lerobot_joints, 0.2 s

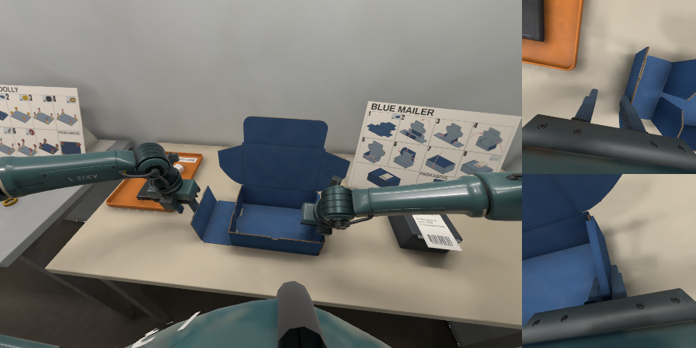R joints 87 30 -116 108 -129 63 94, 472 -103 30, 41 1 -91, -1 -100 -1, 9. L joints 81 63 -99 112 -106 67 53, 441 270 67, 17 -7 -98, 1 -100 7, 40. Torso joints 399. Base. Camera 110 12 534, 74 10 -67, 14 -99 0
{"right_j1.pos": 86.7, "right_j2.pos": 30.0, "right_j3.pos": -115.9, "right_j4.pos": 107.8, "right_j5.pos": -129.0, "right_j6.pos": 63.1, "right_j7.pos": 93.7, "right_grip.pos": 9, "left_j1.pos": 81.1, "left_j2.pos": 62.6, "left_j3.pos": -98.7, "left_j4.pos": 111.6, "left_j5.pos": -105.7, "left_j6.pos": 67.1, "left_j7.pos": 53.2, "left_grip.pos": 37, "t1.pos": 399.3, "forward.pos": 0.0, "left.pos": 0.0, "turn_left.pos": 0.0}

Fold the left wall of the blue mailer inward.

{"right_j1.pos": 85.3, "right_j2.pos": 30.3, "right_j3.pos": -116.9, "right_j4.pos": 108.0, "right_j5.pos": -133.8, "right_j6.pos": 62.6, "right_j7.pos": 96.2, "right_grip.pos": 7, "left_j1.pos": 81.4, "left_j2.pos": 61.7, "left_j3.pos": -97.9, "left_j4.pos": 111.8, "left_j5.pos": -100.4, "left_j6.pos": 62.7, "left_j7.pos": 51.7, "left_grip.pos": 57, "t1.pos": 400.3, "forward.pos": 0.1, "left.pos": -0.1, "turn_left.pos": 0.0}
